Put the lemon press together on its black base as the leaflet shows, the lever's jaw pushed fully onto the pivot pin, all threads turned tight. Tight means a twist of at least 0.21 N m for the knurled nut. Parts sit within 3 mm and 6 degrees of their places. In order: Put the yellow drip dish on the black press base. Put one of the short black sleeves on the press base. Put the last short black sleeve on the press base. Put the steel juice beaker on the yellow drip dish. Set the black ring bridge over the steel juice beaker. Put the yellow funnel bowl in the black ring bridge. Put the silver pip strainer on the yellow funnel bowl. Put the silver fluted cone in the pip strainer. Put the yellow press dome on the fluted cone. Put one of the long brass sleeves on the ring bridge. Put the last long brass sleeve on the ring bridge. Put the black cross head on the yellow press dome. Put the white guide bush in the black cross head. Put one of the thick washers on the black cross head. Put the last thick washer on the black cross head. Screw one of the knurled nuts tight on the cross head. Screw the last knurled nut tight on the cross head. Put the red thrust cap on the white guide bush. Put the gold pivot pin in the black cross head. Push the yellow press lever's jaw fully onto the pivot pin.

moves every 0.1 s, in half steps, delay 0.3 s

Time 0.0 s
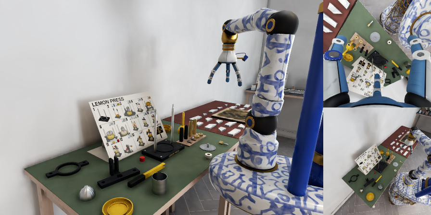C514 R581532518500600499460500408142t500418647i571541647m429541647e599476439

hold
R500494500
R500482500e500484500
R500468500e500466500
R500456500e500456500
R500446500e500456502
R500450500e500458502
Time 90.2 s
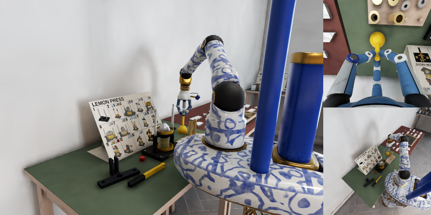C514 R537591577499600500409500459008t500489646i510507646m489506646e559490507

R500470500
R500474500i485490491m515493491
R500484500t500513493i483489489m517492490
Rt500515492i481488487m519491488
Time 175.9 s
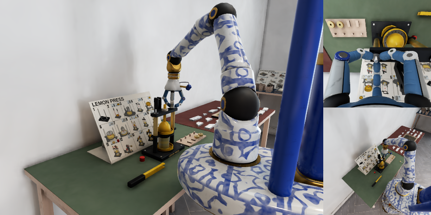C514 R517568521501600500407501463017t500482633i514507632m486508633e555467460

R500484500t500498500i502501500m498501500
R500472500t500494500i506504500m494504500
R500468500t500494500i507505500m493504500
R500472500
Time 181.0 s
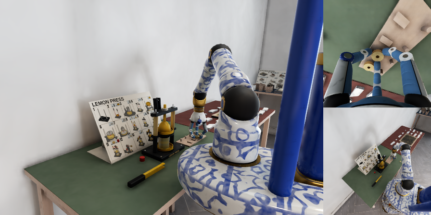C514 R556617550501600500419501559029t500479647i519511647m479512646e563500489

Rt500508497i490493495m508496496
R500498500t500510496i489493495m509495495
R500486500
R498474500
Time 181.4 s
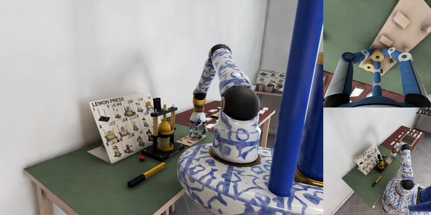C514 R556617550501600500419500559025t500480647i518511647m481511647e563500489

R498470498t500508497
R500474500
R500484500t500509497i489493495m510495496
R500494500t500510496i487492494m511494495
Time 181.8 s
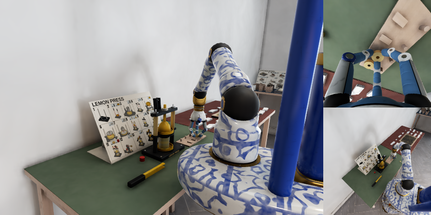C514 R556614550501600500419500559023t500482646i517510647m482511646e563499488

Rt500511495i486491493m512493494
Rt500511495m513492494
R500496500
R498480500500498500500i486491493
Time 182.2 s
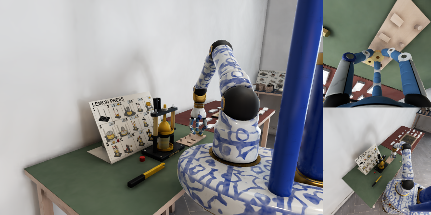C514 R556611550501600500419500559023t500482647i517510647m482511646e563496487

R496460497500496500500
R489436490500486500500
R478416483500472500500
R462410470500450500500
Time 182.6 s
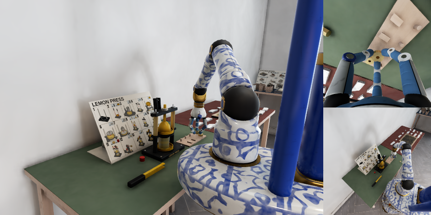C514 R556609550501600500419500558023t500482647i517510647m482511646e563495486

R445412459498432500500
R436414454498422500500
R435416452498418500500
R435418452498418500500
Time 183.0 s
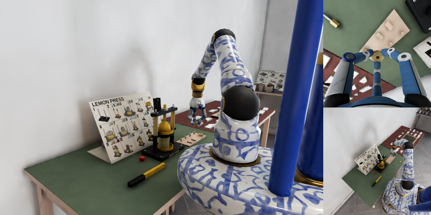C514 R551593546500600501408500539023t500482647i517510647m482511646e563484479

R433418451498418500500
R433416451498416500500
R435418452498416502500e502470462
R435422452498418502500e503476466
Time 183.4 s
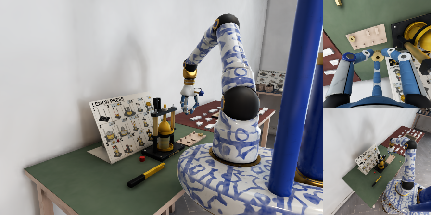C514 R537574536500600500402500480023t500482647i517510647m482511646e562473468

R435428450500418500500
R436442444500418500500
R439460438498418500500
R443480435498418502500
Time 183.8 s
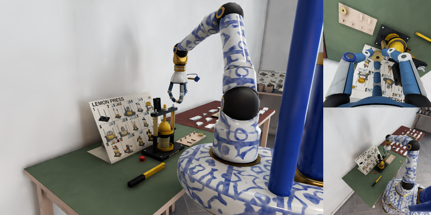C514 R523557525500600500432500427023t500482647i517510647m482511646e561466459

R444494431498418502500
R446502427500418500500
R448508429500420500500
R457524439500434502500
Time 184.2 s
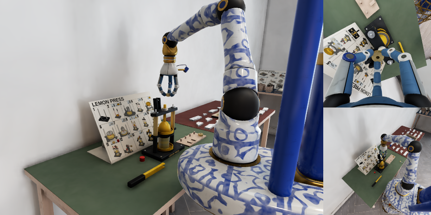C514 R509547512500600500488500401023t500482647i517510647m482511646e560461452

R466538454500450502500e500506512
R482540475498472500500
R495536491498490500500
R500520500t500509496i488492494m512494495
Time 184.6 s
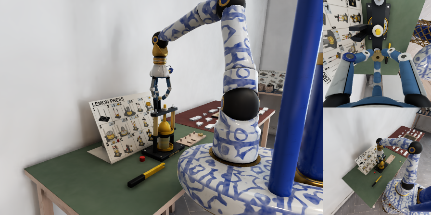C514 R498550497499600501544501410023t500482647i517510647m482511646e558460448

R500506500t500508497i490493496m509496496
R500500500
Ri489493495m509495496
hold
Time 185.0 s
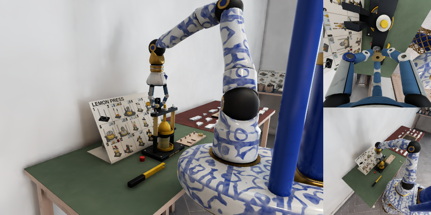C514 R496557494500600500556500417023t500482647i517510647m482511646e558462452

hold
R498508502
R497516504
R498520500
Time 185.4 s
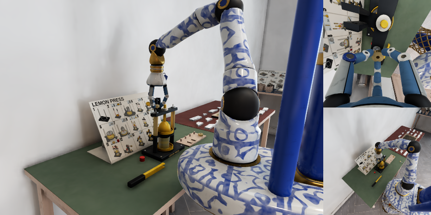C514 R496557494499600500555500417023t500482647i518510647m482511646e558462452

R499518496
R501512496500504500500
R500506498500510500500t500509495i486494493m509493495
R500502498500520500500t500511495i485494493m510493495
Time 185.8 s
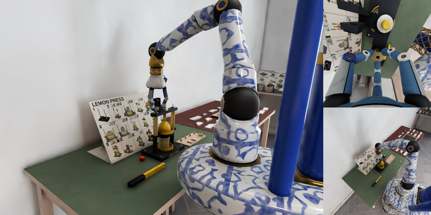C514 R495561494499600500555500417023t500482647i518510647m482511646e557463454

R500502498500536500500t500512495i484494493m511492494
R498500498500566500500
R498500498498594500500
R498502498498608500500
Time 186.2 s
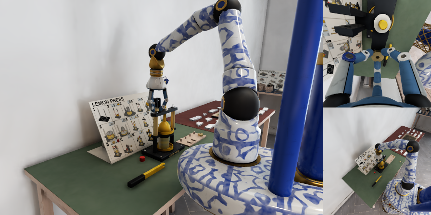C514 R495562494499600500545500411023t500481647i518509647m483511646e557463454

R498500498500610500500
R498500498500610500500
R496502497500610502500
R496500497500612502500
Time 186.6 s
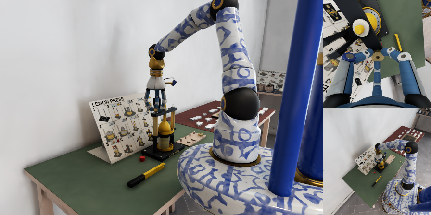C514 R496562494500600500478500402023t500481647i518509647m483511646e553461451

R496500497498610502500
R496500499498610502500i484495492m511492494
R496500499500610500500
R494500499500610500500
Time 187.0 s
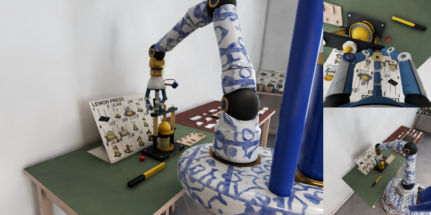C514 R496562494500600500414500450023t500481647i517508647m483510646e549460446

R496500501500610502500
R496500501500610502500
R496500501500610500500e492500497
R496500501500612502500
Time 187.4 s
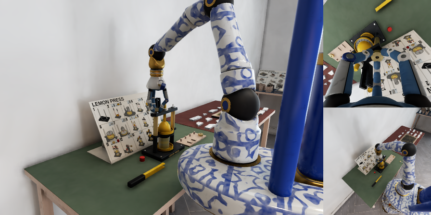C514 R496562494500600500404500529023t500481647i517508646m482510646e546459444

R498500502500612502500
R498500502500610502500i486495494
R498500502500610502500
R500500502500610500500
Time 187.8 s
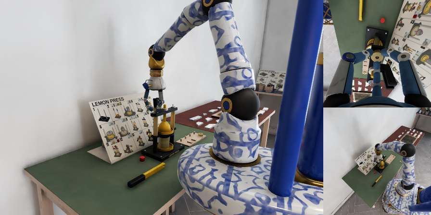C514 R495562494500600500456500590023t500481647i516509646m482510646e544459442

R500500502498610500500
R500500502500608500500
R500500502500608500500
R500500500500610500500
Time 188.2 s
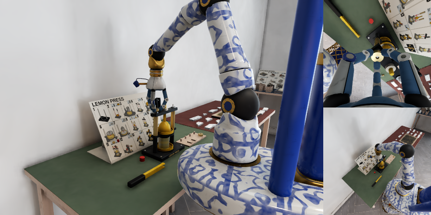C514 R495562494500600500536500593023t500482647i516510647m482510646e542459440

R500500500500610500500
R502500500500608500500
R500500498500606502500
R500500498500590500500
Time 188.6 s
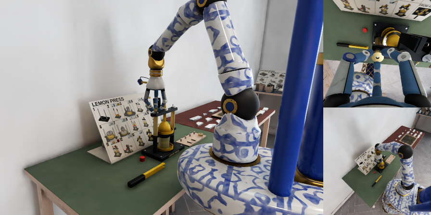C514 R495562494500600500593500537023t500482647i517510647m482510646e539459438

R500500498498570500500
R500500498498540500500
hold
hold
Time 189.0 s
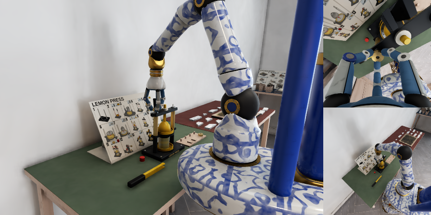C514 R495562494500600500594500466023t500482647i517510647m482511646e537459437

Rt500509496i488495495m509494496
R501500496500494500500t500503499i496498499m503498499
R501500496500480500500t500499500i501500500m499500500
R500500498500464500500t500499500i501501500m499501500e509500507
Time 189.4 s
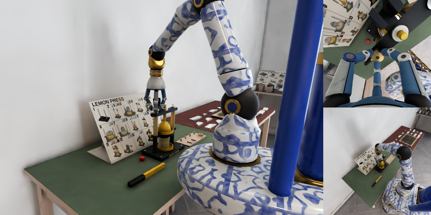C514 R495562494500600500589500455023t500482647i517510647m482511646e537459436

R500502498500440500500t500499500i501501500m498501500
R500500500500418500500t500498500i501501500m498502500
R498500500500402500500t500494499i504502499m496503500
R500500500502394500500t500495499m497502500
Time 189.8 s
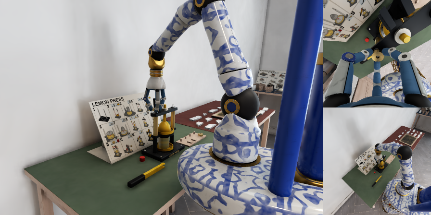C514 R495562494500600500596500473027t500480647i519511648m481511646e538459437

R500498500502390500500i502501499m499501500
R500498500500390500500m501499500
R500500500500390500500
R500500500500390500500
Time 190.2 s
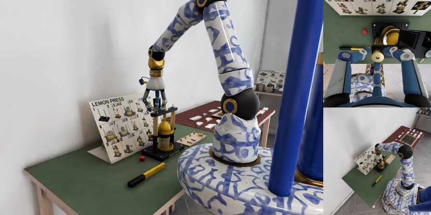C514 R495562494500600500589500546035t500475647i522513647m477513646e539459438

R502498500502392500500
R502500500502392500500e516500513
R500500500500390500500
R500498502500390500500
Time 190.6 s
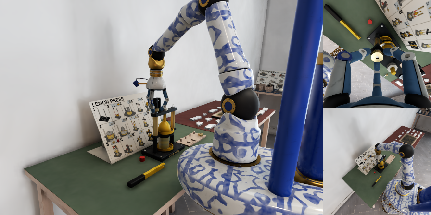C514 R495562494500600500526500597035t500474646i522513646m478512646e541459440

R500498500502390498500
R500500498502392498500
R500500500500392500500
R500500500500390500500
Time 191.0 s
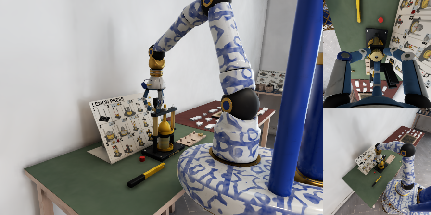C514 R495562494499600500447500584035t500474646i522513646m478512646e544459442

R500500500500390500500
R500500500500390498500
R500500502500390498500e516504517
R500500500500392500500
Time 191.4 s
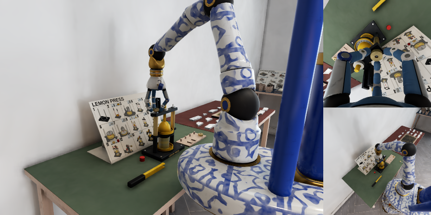C514 R495562494499600500402499518035t500474646i522513646m478512646e546459444

R502498500500392500500
R500498500502390500500
R500500500502390500500
R500500500500390500500
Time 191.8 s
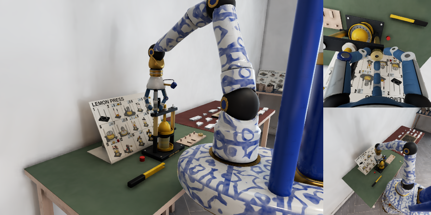C514 R495562494500600499420499440035t500474646i522513646m478512646e549460447

R500500500500392500500e521508521
R500500500500394500500
R500500500500410500500
R500500500502432500500
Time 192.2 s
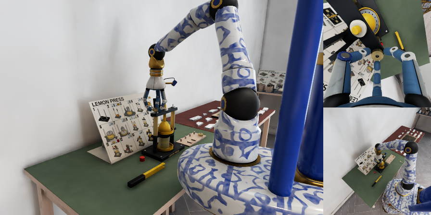C514 R495562494500600500490500400035t500474646i522513646m478512646e552461449

R500500500502462500500
R500498498500486500500
hold
hold
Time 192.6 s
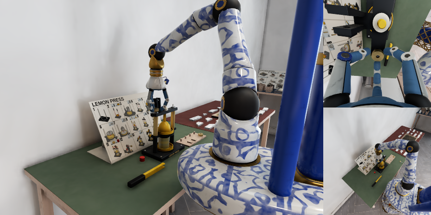C514 R495562494499600500549500413035t500474646i522513646m478512646e556462453

Rt500502500i498499500m501499500
R500500500500502500500t500505500i496498500m503498500
Ri496498500
R500500500500504500500t500505500i496497500m503498500
R500500500500512500500t500505500i496497500m503498500
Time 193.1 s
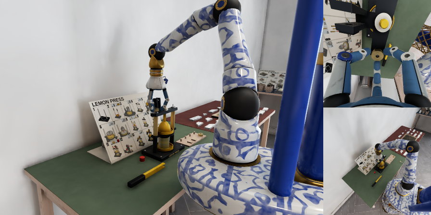C514 R495562494499600500551500414033t500475646i521513646m479512646e556462453

R500500500500524500500t500499500i501500500m503498500
R500500500500548500500t500501499i499499499m500501500
R500500500500572500500t500506497i492496496m505497497
R500500500498592500500t500511496i486493494m510494495
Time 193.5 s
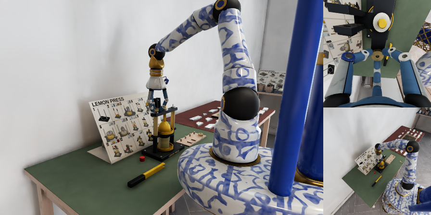C514 R495562494499600500545500411025t500480647i519511647m482510646e556462453

R500500498498606500500t500515494i481491491m515491492
R498498498500612500500
R498498498500612500500i483493492m514491493
R498498498500612500500
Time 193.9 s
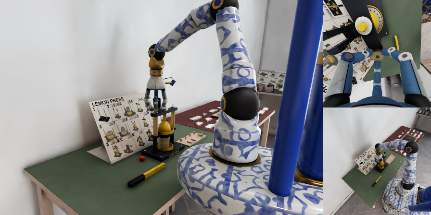C514 R495562494500600499488499401023t500480646i518509646m483510646e553461451

R498498498500610500500
R498498500500610502500
R496498499500612502500i483494492m514490492
R496498499500612500500
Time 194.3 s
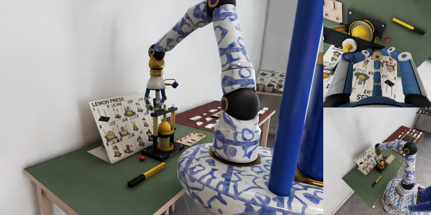C514 R496562494500600500418500443023t500481646i518509646m483510646e549460447

R496498499498612500500e493500495
R496498499498612502500
R498498500500612502500
R498498500500610500500
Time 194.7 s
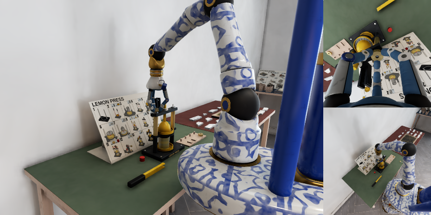C514 R496562494500600500403500523022t500480647i517509646m483509646e546459444

R498498500500612500500
R498498502500612502500
R498498502500612502500
R498498502500612500500
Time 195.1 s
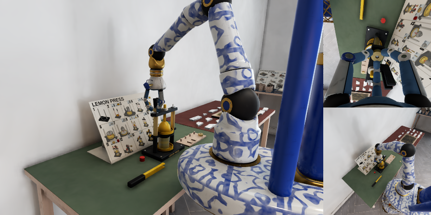C514 R496562494500600499452501588022t500481646i517509646m482509646e544459442

R498498500500610500500
R498498500500610500500
R500498500500612500500
R500498500500612500500
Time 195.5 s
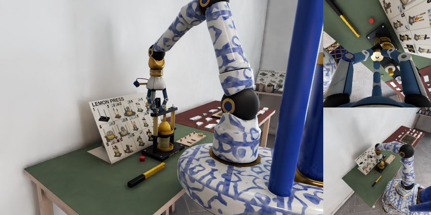C514 R495562494500600500534500594022t500481646i516510646m482509646e542459440

R500498500500612502500
R500498500500612502500e497500495
R500498500498608500500
R500498500498592500500
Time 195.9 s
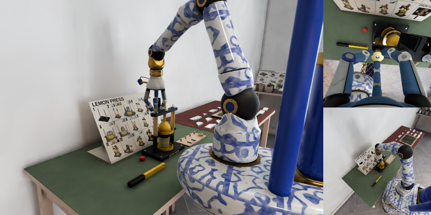C514 R495562494500600500593500537022t500482646i517510646m482510646e539459438

R500498498500570500500
R500498498500540500500
hold
hold
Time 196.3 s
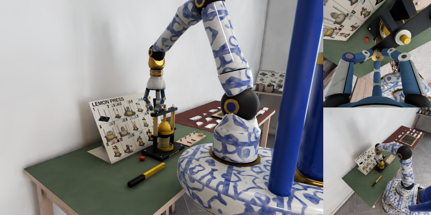C514 R495562494499600500594500465023t500482646i517510646m482510646e538459437

Rt500509496i488494494m512492494
R500498498500494500500t500503498i496498498m504497498
R500498498500482500500t500499500i501500500m499500500
R500498498500466500500t500499500i501500500m499501500
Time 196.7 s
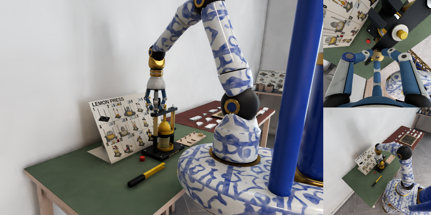C514 R495562494499600500589500454023t500482646i517510646m483510646e537459437

R500500500502440500500t500499500i501501500m498501500
R500500500502416500500t500498500i501501500m498502500
R500500500500402500500t500497500i503501500m497502500
R500500500500394498500
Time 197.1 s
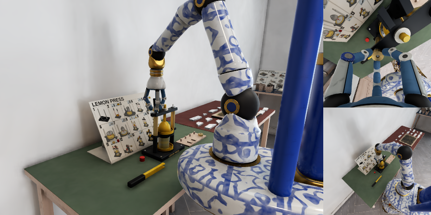C514 R495562494499600500596500472027t500479647i519511647m481510646e538459437

R500500500502390500500t500498500m499501500
R500498500502390500500t500498500
R500498500500390500500
R500500500500390500500e514500514
